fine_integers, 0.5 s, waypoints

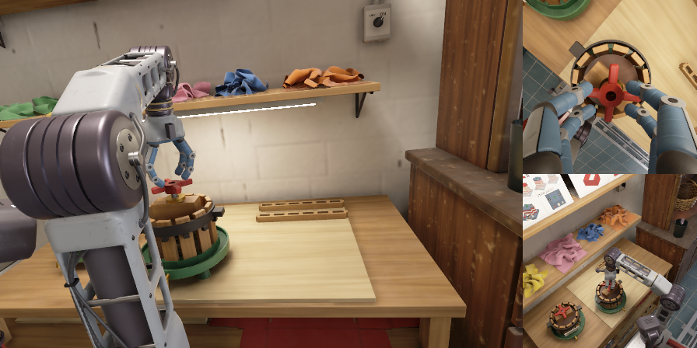R 611 80 253, 9 10 -99, 72 -69 0, 44, tips 19 -30 146, 18 29 146, -18 29 146, -18 -30 146. Base. Camera -54 -240 458, 94 14 -31, 11 -99 -11
61148,8021,25321,-28365,-12093,-1847,4358,1858,-3025,14592,1842,2933,14620,-1842,2890,14612,-1842,-2955,14636,0,0,0

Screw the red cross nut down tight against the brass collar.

60709,8288,26921,-23762,-16537,-7089,5937,1882,-3809,14640,1842,3745,14668,-1842,3790,14612,-1842,-3753,14684,4,-1,0
